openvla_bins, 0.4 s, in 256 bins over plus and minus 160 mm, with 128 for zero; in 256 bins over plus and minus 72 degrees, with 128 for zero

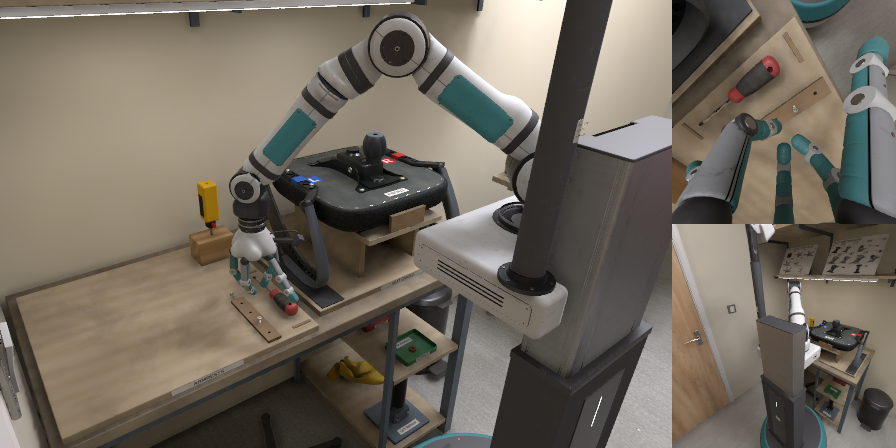R -183 139 1183, -2 89 46, -81 26 -53, 19, tips 0 -18 146, 108 -35 133, 10 14 146, -10 14 146, -108 -35 133. Base. Camera 791, 2 -89 -46

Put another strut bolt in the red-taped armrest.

126 151 138 128 128 128 32 128 128 128 128 128 128 128 128 128 128 128 128 127 128 127 128 128 128
